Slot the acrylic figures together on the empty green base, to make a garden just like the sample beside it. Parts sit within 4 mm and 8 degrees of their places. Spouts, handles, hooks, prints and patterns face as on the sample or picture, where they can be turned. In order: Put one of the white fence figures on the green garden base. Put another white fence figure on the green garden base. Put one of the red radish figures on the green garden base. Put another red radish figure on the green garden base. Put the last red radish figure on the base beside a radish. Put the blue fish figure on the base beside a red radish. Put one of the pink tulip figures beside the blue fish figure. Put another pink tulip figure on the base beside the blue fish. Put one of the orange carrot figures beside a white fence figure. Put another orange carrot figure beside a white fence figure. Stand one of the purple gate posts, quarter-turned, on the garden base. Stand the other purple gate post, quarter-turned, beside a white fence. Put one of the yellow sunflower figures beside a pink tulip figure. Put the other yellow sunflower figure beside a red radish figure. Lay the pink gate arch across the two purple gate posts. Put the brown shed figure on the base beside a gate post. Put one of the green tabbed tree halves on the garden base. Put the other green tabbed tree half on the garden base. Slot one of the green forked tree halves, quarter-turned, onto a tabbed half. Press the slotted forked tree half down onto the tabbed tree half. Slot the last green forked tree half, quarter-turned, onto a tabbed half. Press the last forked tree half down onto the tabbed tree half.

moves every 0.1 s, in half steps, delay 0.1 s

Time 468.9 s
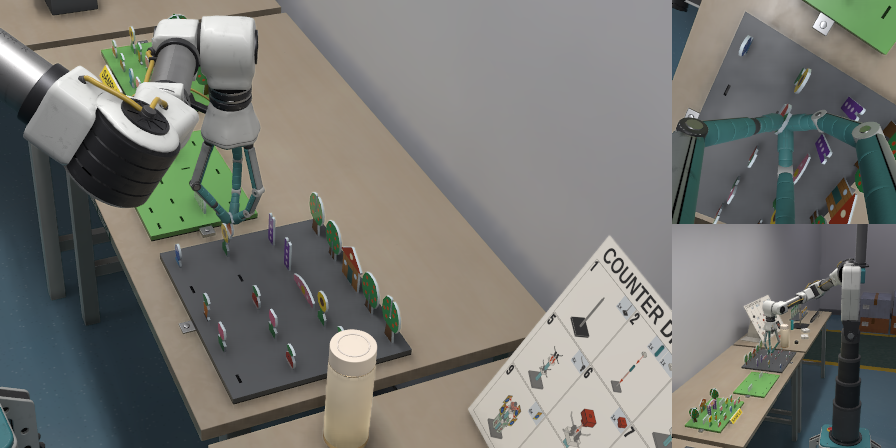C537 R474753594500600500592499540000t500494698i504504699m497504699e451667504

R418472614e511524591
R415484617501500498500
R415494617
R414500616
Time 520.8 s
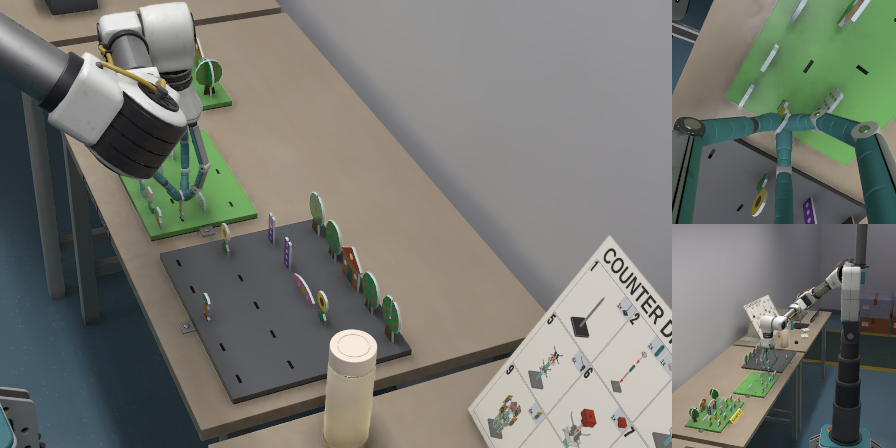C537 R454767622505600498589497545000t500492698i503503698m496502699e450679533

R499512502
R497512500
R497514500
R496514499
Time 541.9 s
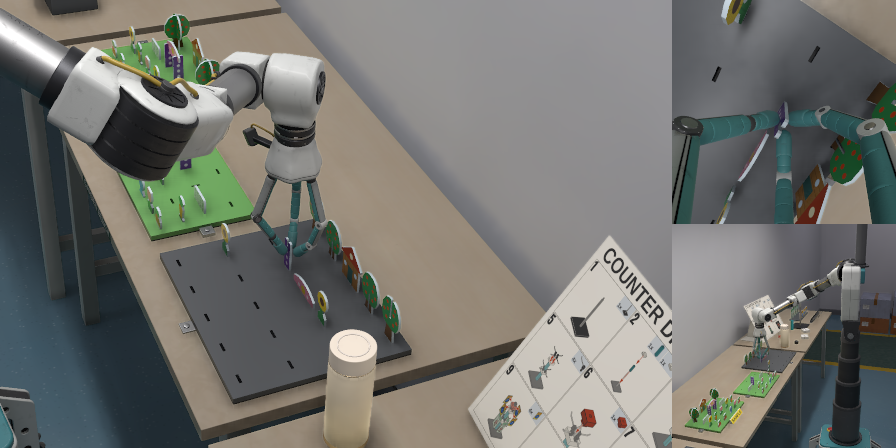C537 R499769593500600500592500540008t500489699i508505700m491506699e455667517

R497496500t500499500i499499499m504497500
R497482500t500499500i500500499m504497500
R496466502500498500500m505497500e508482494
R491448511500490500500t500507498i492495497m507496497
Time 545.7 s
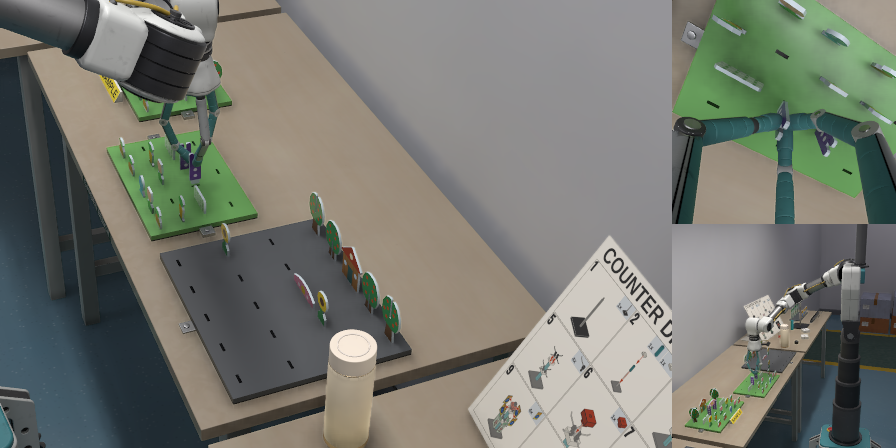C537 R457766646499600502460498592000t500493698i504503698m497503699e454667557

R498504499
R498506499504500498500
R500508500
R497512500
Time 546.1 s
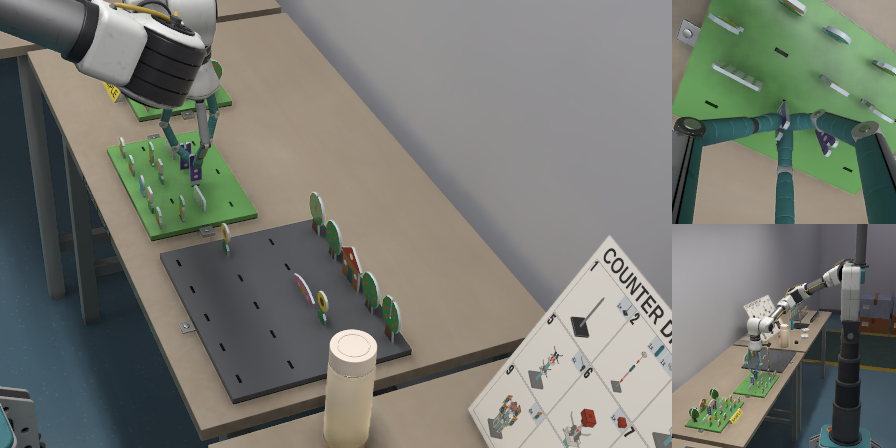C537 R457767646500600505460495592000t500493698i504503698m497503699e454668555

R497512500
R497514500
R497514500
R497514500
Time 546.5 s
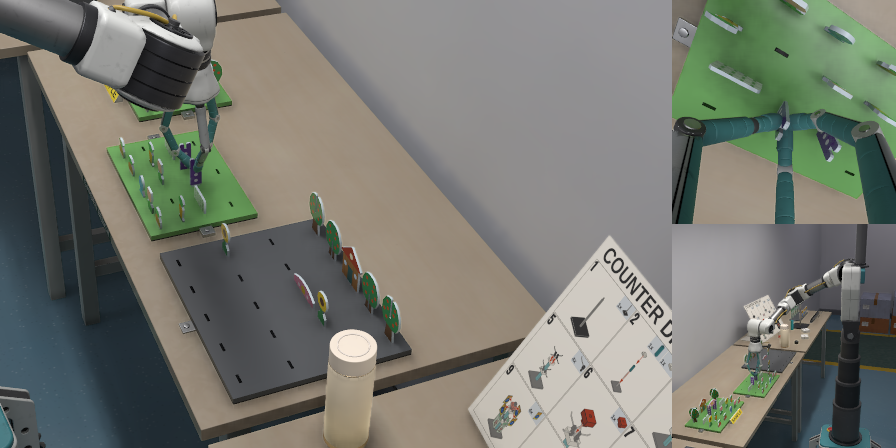C537 R457769646500600505460495592000t500493698i504503698m497503699e454669555

hold
hold
hold
R499504502t500513495i482489492m517490492
R499502502t500500501i500500501m500500501
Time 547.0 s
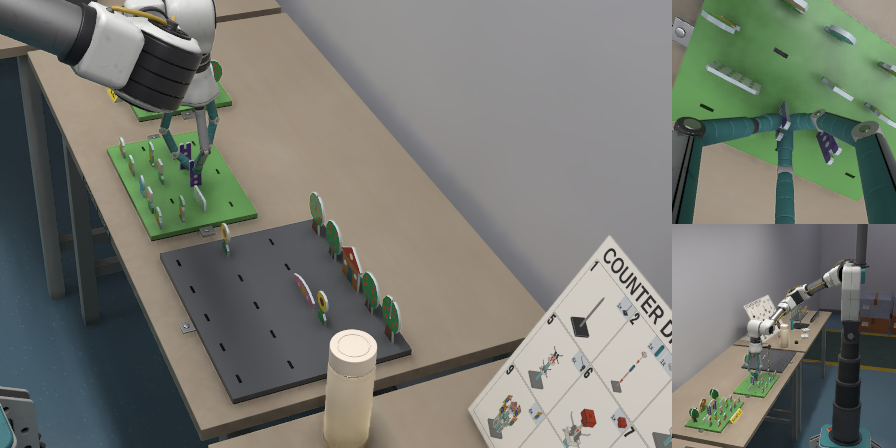C537 R457770646500600505460495592000t500493698i504503698m497503699e453670555

R499500502t500499500i501500500m499500500
R499498502t500499500i501500500m499500500
R499484502t500499499i501500499m499500499
R498464499498502499500t500498499i502501499m498501499
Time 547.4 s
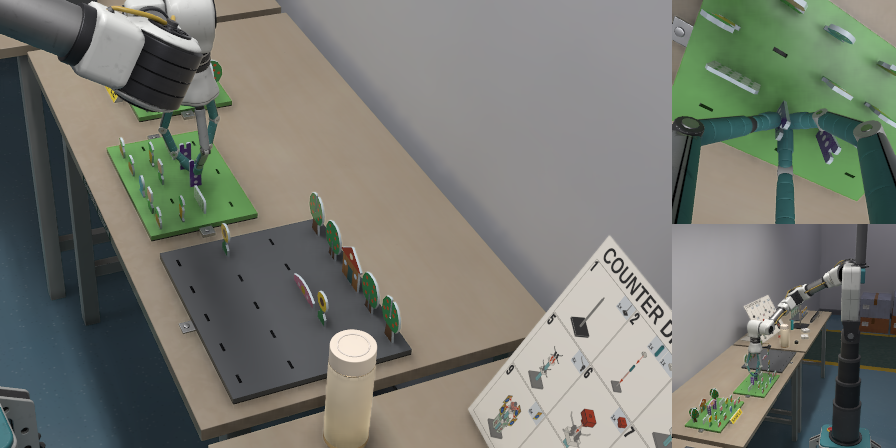C537 R457770647500600505460495592004t500490698i506504699m495504699e453670555

R506440490500508500500t500494500i506503500m493504500e521468481
R514426475500514500500t500493501i506503500m492503500
R529432451499526502500t500496502i505502501
R542446433499536502500t500500501
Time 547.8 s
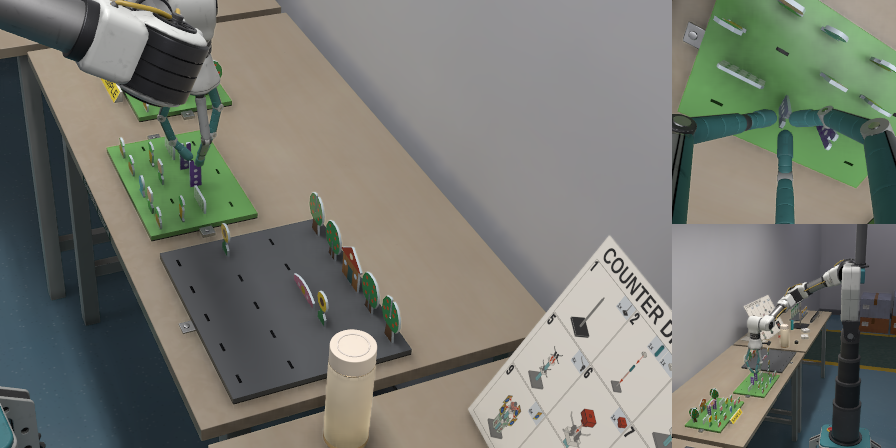C537 R458761644501600505465495594018t500483699i512507699m488508699e457664550

R549464421499544502500
R553474417499546502500
R555482415499548502500
R554486412497548500500
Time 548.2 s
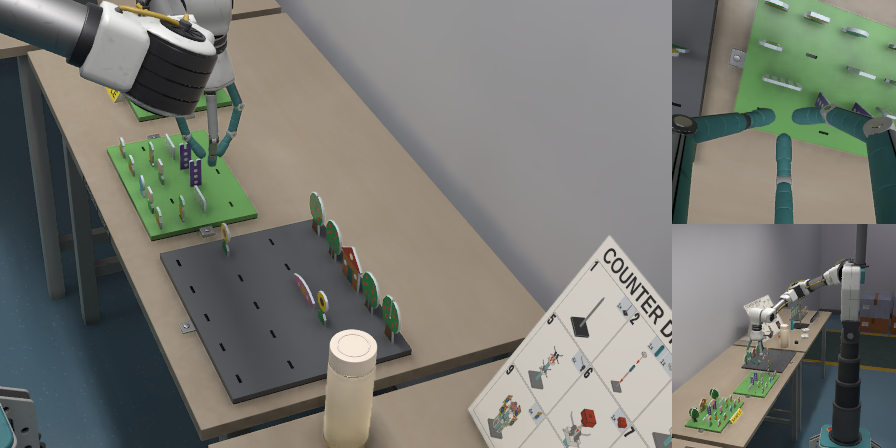C537 R467755632501600505488495599019t500484699i513508699m486508699e459662537

R554490412497546500500e504486425
R554492412497546500500
R556492413499546502500
R556492413499548502500
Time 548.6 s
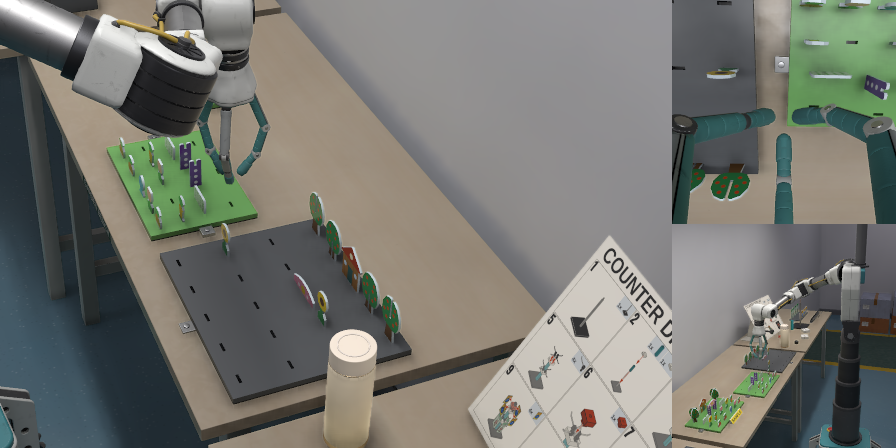C537 R475754619501600503512497599019t500484699i513508699m486508699e460661528

R557494412499548502500
R557496412499546502500
R557498412499546502500
R554498412497546500500e491484443
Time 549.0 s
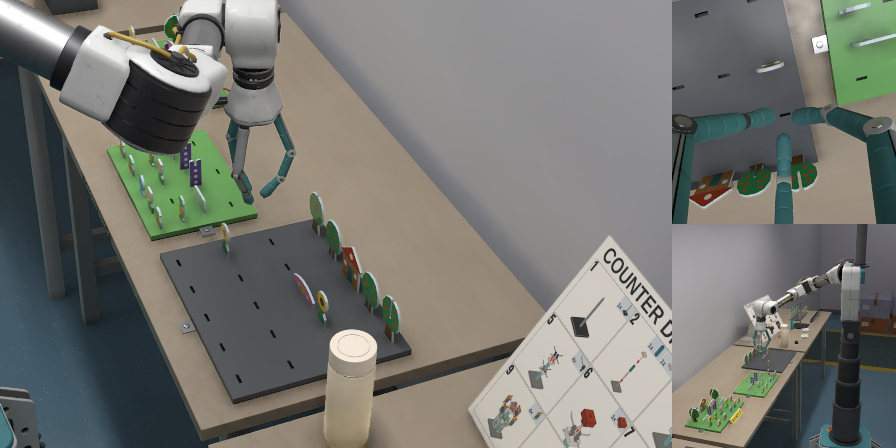C537 R485753604501600503538497592019t500484699i513508699m486508699e459659516

R556498413497548500500e492482445
R556500413497548500500
R556502413499548502500
R556504411499546502500
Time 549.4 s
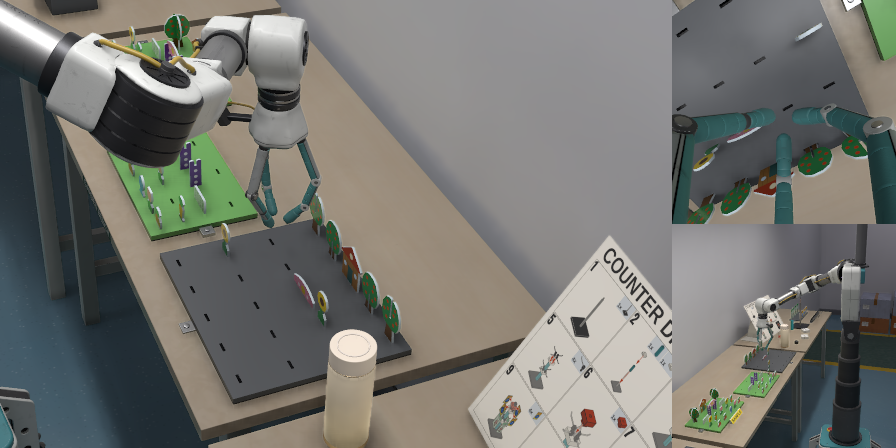C537 R494753590501600501561498579019t500484699i513508699m486508699e457657507

R556506411500546500500
R554510412498546499500
R553516414497546500500
R552524421497544500500
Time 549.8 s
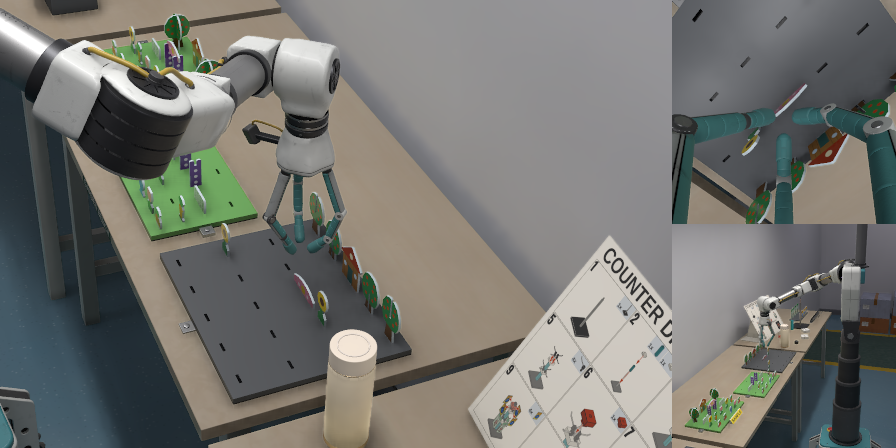C537 R504755575500600501580499560019t500484699i513508699m486508699e455656500

R542542436499534502500e494506495
R528556455500522500500
R514556475
R503546490
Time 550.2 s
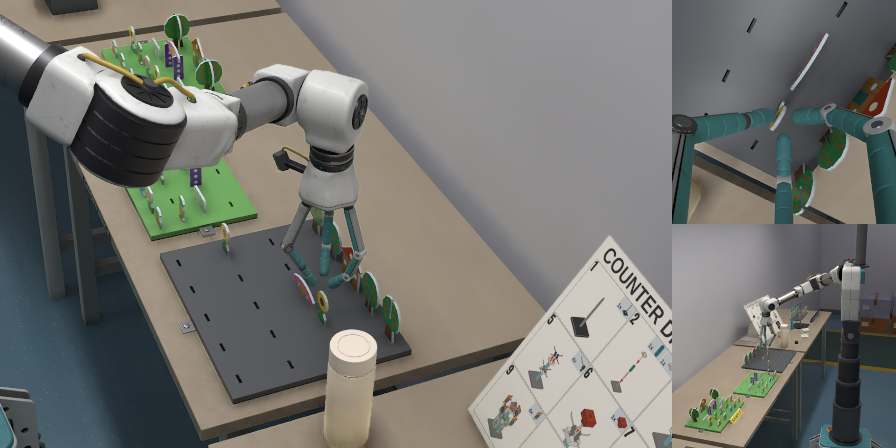C537 R511761563499600500591500542019t500484699i513508699m486508699e454656498

R498528499
R497512500
hold
hold
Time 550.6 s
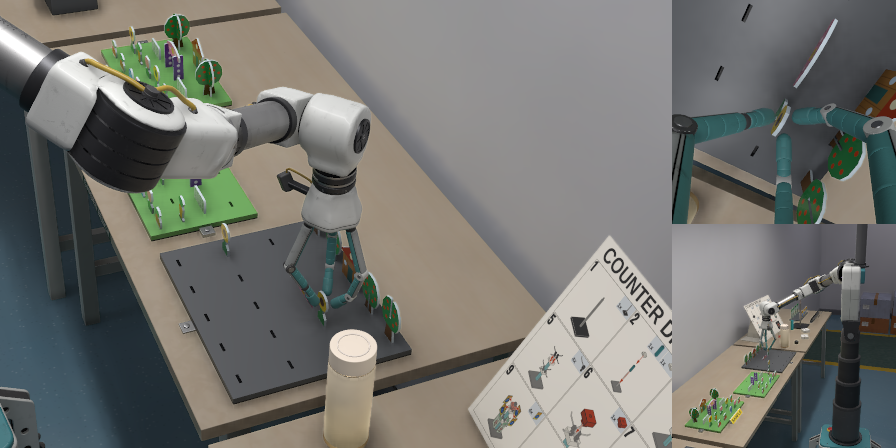C537 R512768562500600500591500540019t500484699i513508699m486508699e453659500

hold
R497498500500502500500t500504500i496498500m503498500
R494500500
Rt500504500i496497500m503498500
Rt500504500i496497500m503498500
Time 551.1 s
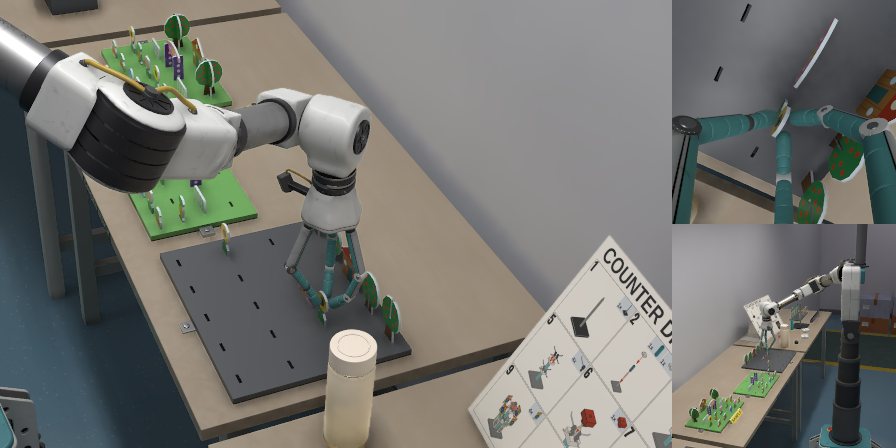C537 R512768562500600500592500540012t500487699i510506699m489506699e453659500

R497498500t500504500i496498500m503498500
R497496500t500504500i495498500m503498500
R497482500t500499500i499500500m504498500
R496464502
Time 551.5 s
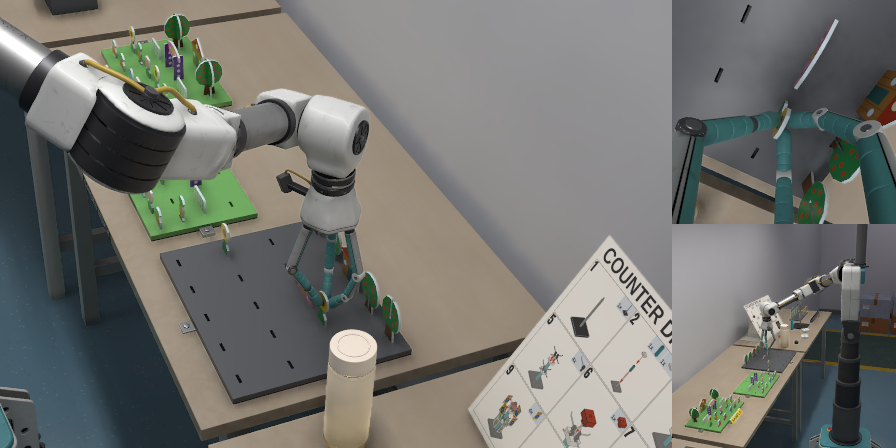C537 R512768562500600500592500540006t500490700i506505700m491505699e453659500

R486438517m504497500
R469420534t500512496i487491494m511494495
R445422558t500522491i474484486m523487487
R428434578t500529487i465479479m532481480e507486504
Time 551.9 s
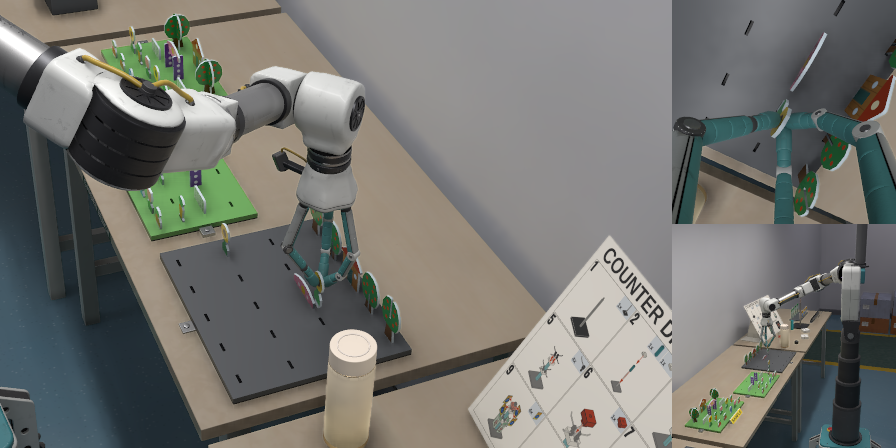C537 R508757566500600500592500540000t500492699i504503699m496503698e454656497

R416450591e510496519
R411462600500500497500e511504530
R407474602e510512538
R406480604
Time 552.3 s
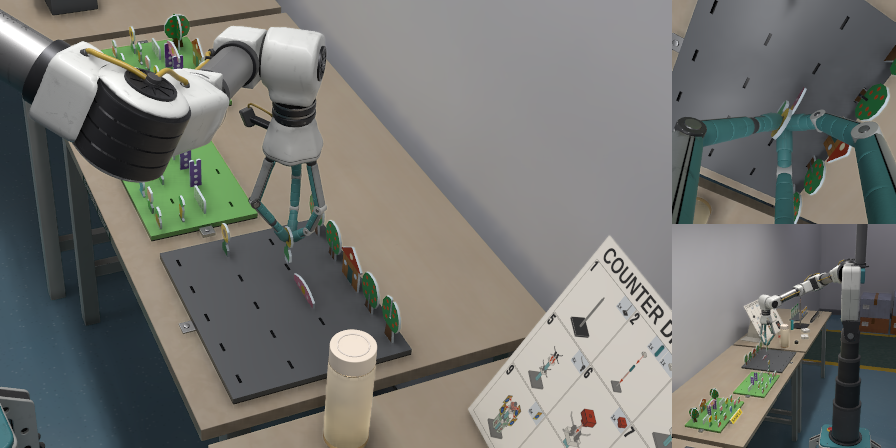C537 R494750582501600500592499540000t500492698i503503698m496503698e455656501

R406484604
R406486604
R404490605
R404490605
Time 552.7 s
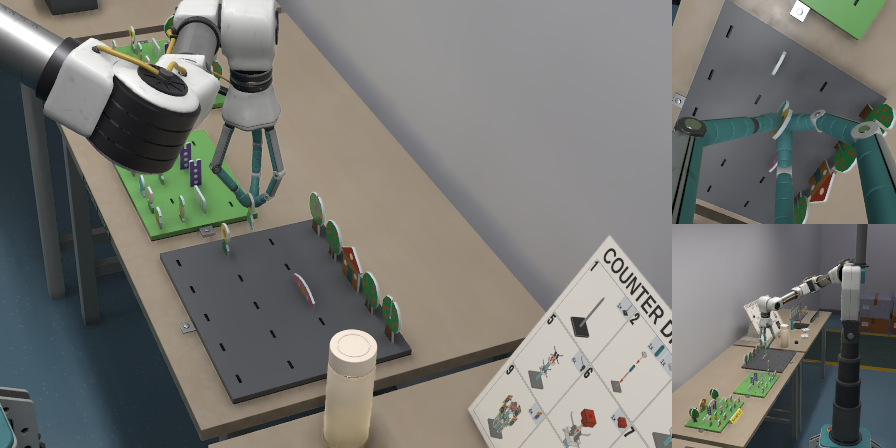C537 R481748597501600500592499540000t500492698i503503698m496503698e457659508

R404492605e506526576
R406494604501500498500e505524580
R407502602
R407512602
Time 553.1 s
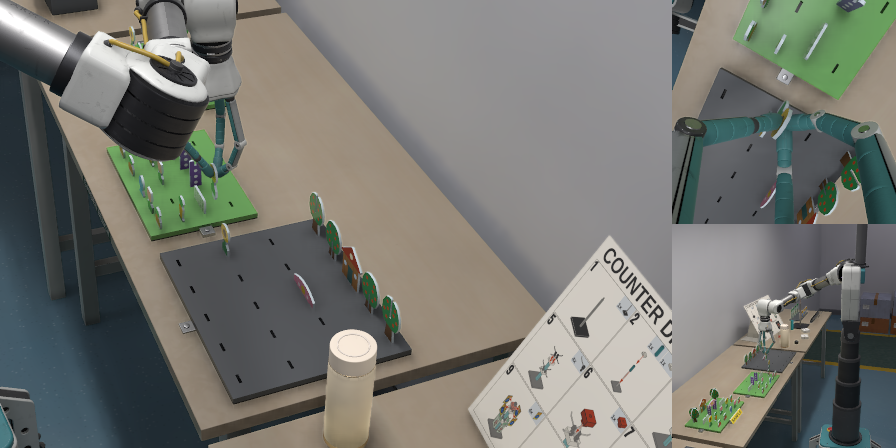C537 R464748616502600500592498540000t500492698i503503698m496503698e458665525

R411530598
R419548588
R437564567501500498500
R457570544e476536543
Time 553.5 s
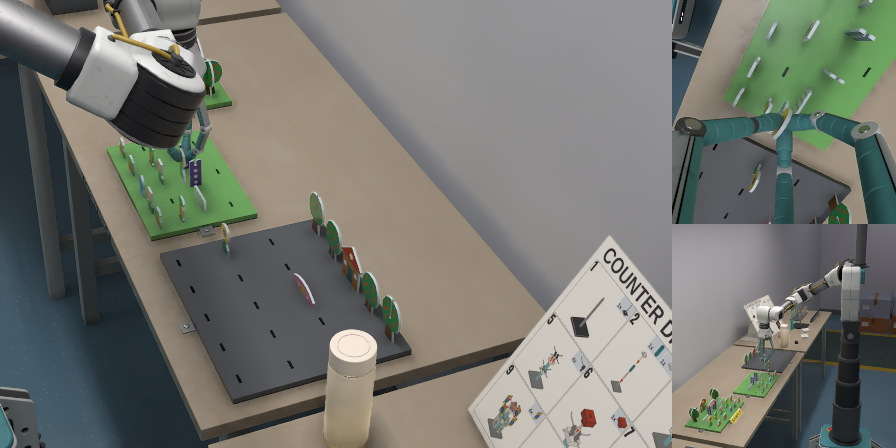C537 R452753630502600500592498540000t500492698i503503698m496503698e455670537

R476562524
R488548511
R495528503
hold
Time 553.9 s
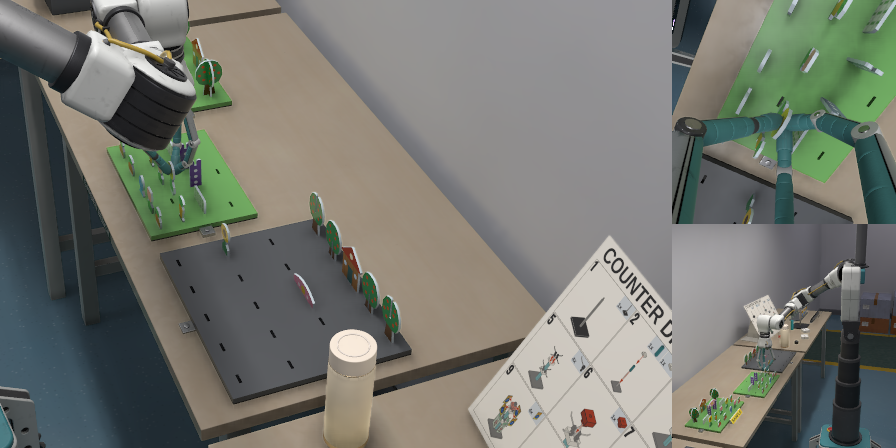C537 R449763634503600501592497540000t500492698i503503698m496503698e452675543

hold
hold
hold
R499498502500498500500
R497500503497494500500
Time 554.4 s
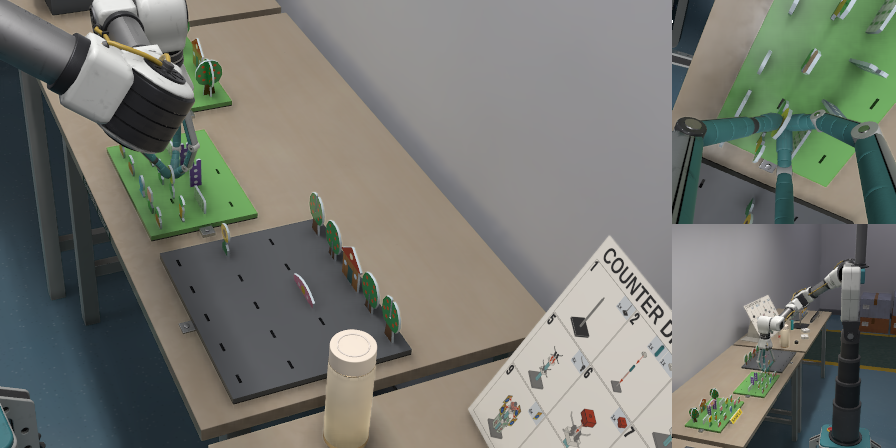C537 R449764634503600501592497540000t500492698i503503698m496503698e451676543

R497502503496490502500
R497506503496490502500
R499508502
R499510502
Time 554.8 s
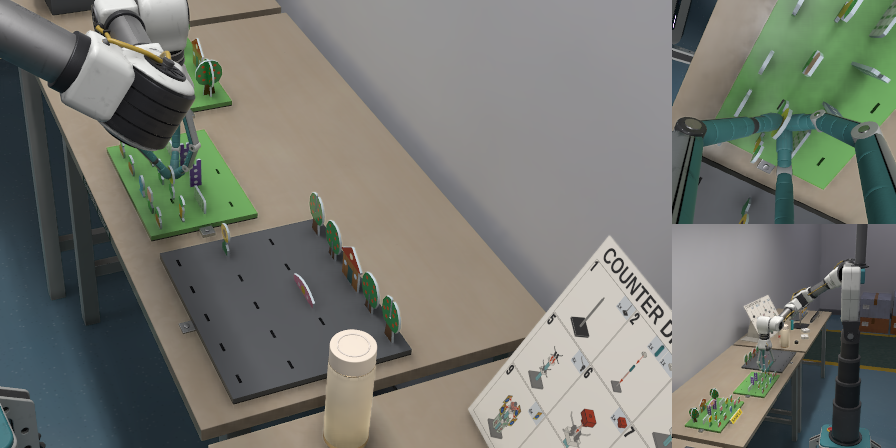C537 R448765634502600499590499544000t500492698i503503698m496503698e451676545

R497510500
R497512500
R497512500
R496516499
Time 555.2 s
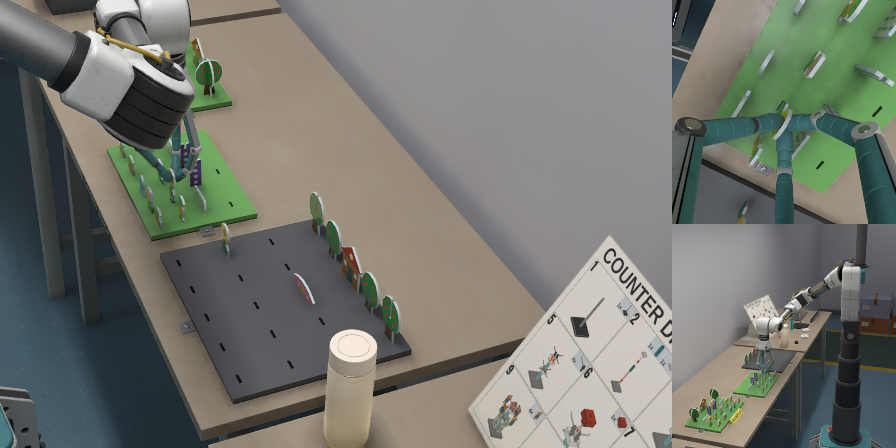C537 R449766634502600499590499545000t500493698i503503698m496503698e451676545

R496520499
R496520499
R497498500m531481482
hold
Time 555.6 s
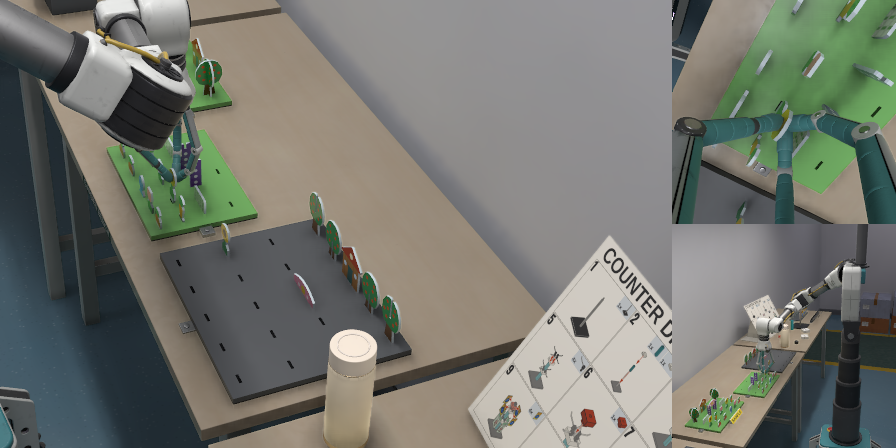C537 R449767635502600500589498545000t500493697i503504698m496503698e451677545

hold
hold
hold
hold
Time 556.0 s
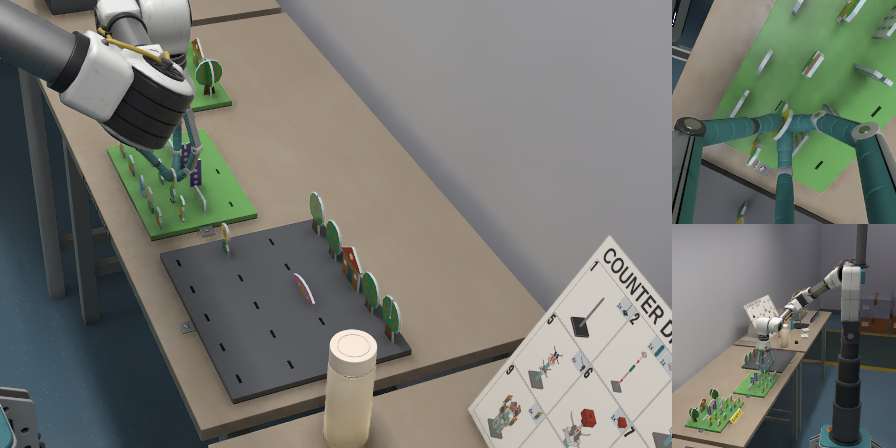C537 R449766635502600499589499545000t500493697i503504698m496503698e451677545

R494498498
R494494498
R494490498
R497488500
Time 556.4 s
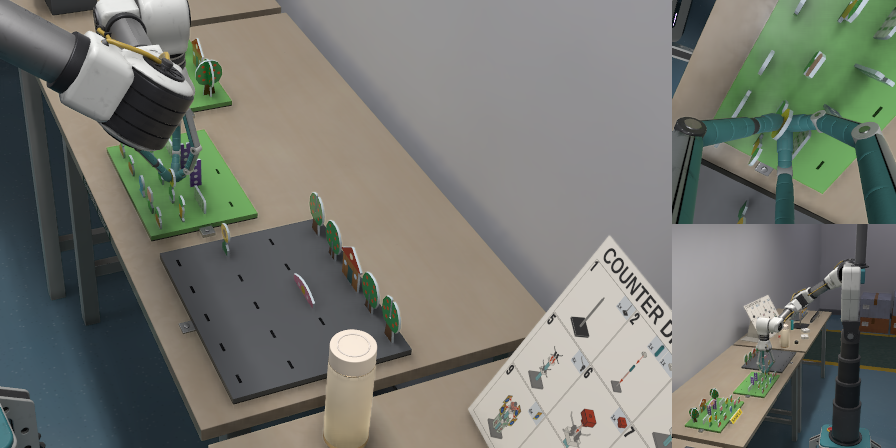C537 R449766634502600499589499545000t500493698i503504698m496503698e451677545

hold
hold
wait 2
R497500500500500497500
R496504499502498494500
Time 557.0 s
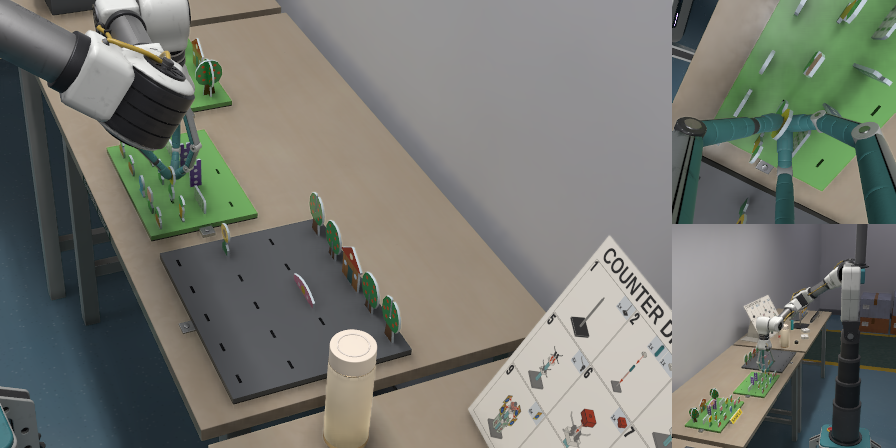C537 R449765634502600499589499545000t500493698i503504698m496503698e451676545

R494506498504498493500
R494504498
R496504499
R497508500
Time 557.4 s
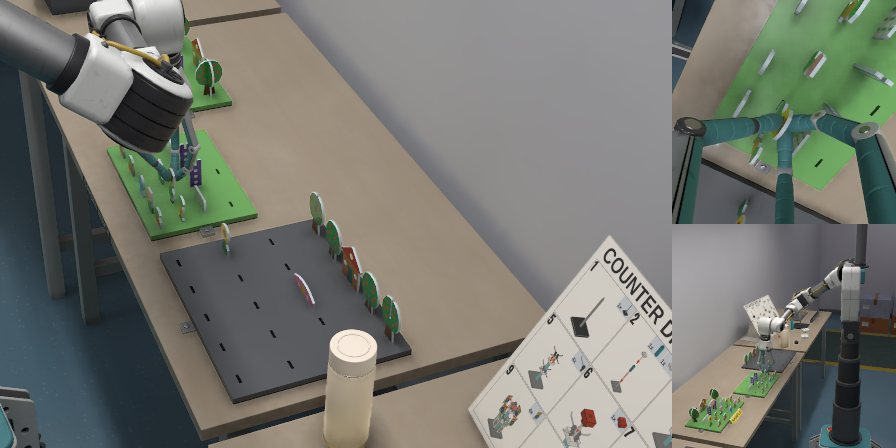C537 R448766634505600501589495545000t500493698i503504698m496503698e451677544

R497510500
R497512500
R497514500
R497516500
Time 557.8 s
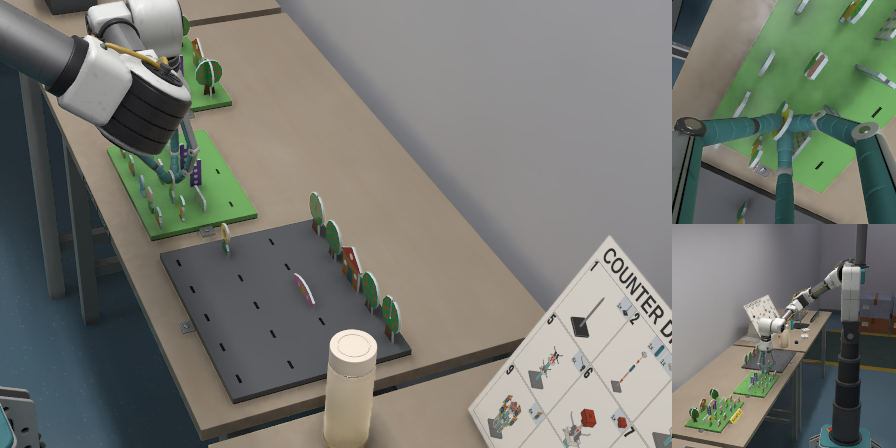C537 R448767634505600501589495545000t500493697i503504698m496503698e450678544

R497514500
R498510499
hold
hold
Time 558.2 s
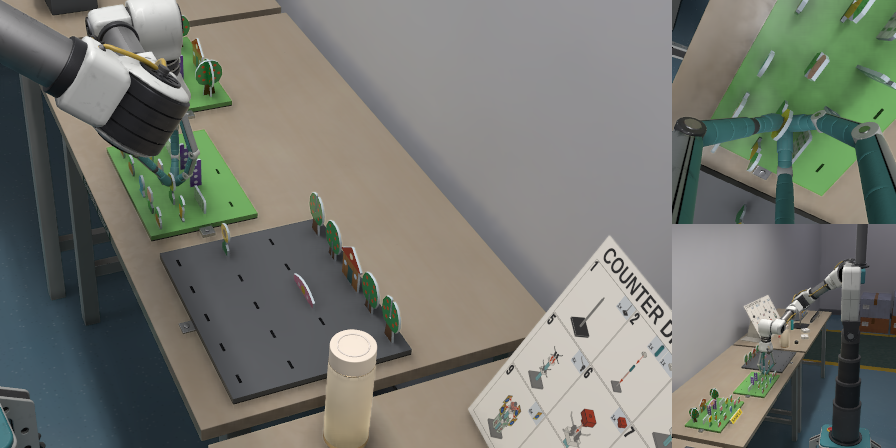C537 R448769634505600501589495545000t500493697i503504698m496503698e450678544

R499506502t500513495i483489492m516490492
R499504502t500500501i500500501m500500501
Rt500499500i501500500m499500500
R497500500t500499500i501500500m499500500
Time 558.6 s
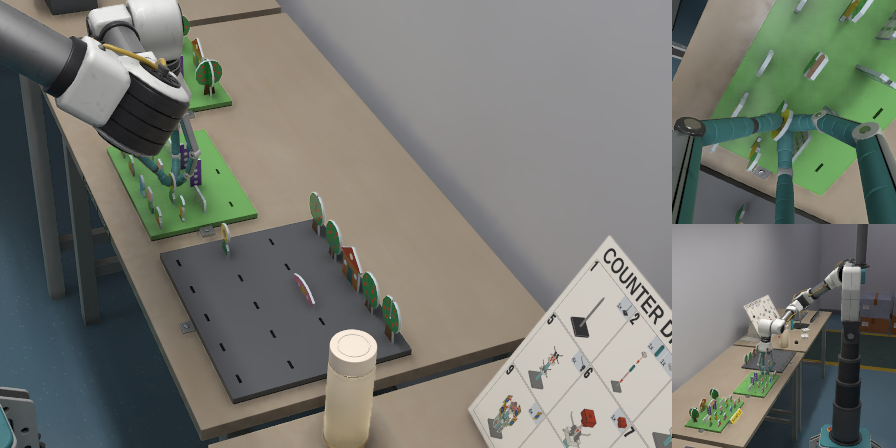C537 R449769634505600501589495545002t500492698i504505699m495504699e450678544

R497484500t500499499i501500499m499500499
R500462497t500498500i502500500m498501500
R510434485t500494500i507503500m495502500
R524416466500502500500t500493501i507502500m494503501e531456458
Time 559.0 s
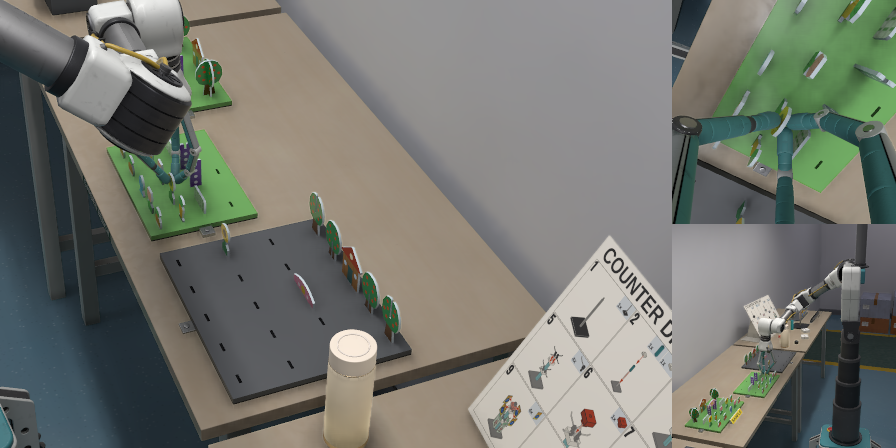C537 R449764634505600501589495545009t500488698i508506699m492506699e451677543

R546422437500504503500t500496501e533450431
R566442411499506504500t500500501i503500500e529452411
R580468395498506506500e519458398
R585486389498506506500m499500500e511464396
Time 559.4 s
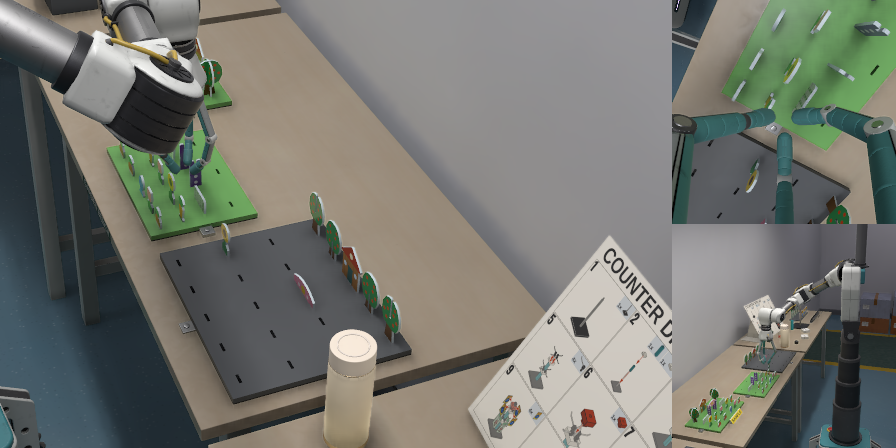C537 R458754621503600501590497543018t500484699i514508699m487508699e456669530

R584506390499506504500e502470402
R577526395499504504500
R558550420
R536568449499502502500
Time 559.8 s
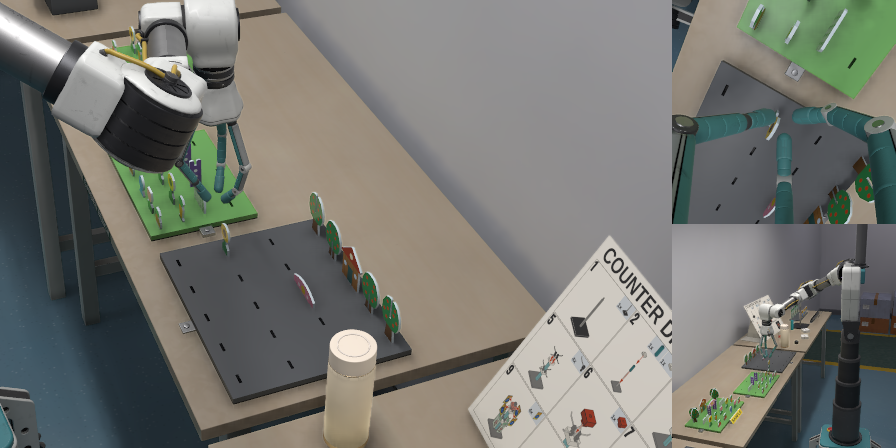C537 R470756605501600500591499541019t500485699i514508699m487508699e456666518

R515566476
R504552493
R500530500
hold
